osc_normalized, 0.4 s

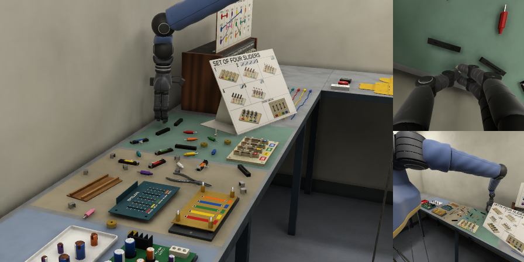R 682 -874 890, 1 -2 -100, 26 97 -1, 0, tips 0 -7 175, 15 7 177, -15 7 177. Base. Camera 902 998 1465, -18 -93 -32, -98 18 2

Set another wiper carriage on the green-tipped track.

[-0.179, 0.197, 0.287, 0.024, -0.010, -0.197, 1.00, 0.000, 0.000, 0.000, 0.000, 0.000, 0.000, 0.000, 0.000, 0.000, 0.000, 0.000, 0.000]
